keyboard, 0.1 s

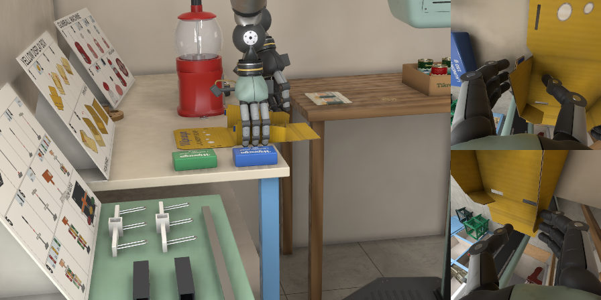R 129 407 1594, 23 92 -33, -33 39 86, 44, tips 0 -31 145, 23 32 147, 0 30 146, -23 30 146. L 49 438 1442, 1 100 -8, -14 8 99, 56, tips 0 37 145, 23 -36 147, 0 -36 147, -23 -36 147. Base. Camera 460, -1 31 95, 100 3 0

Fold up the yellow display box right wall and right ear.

R> s1 i1 x1 L> z5
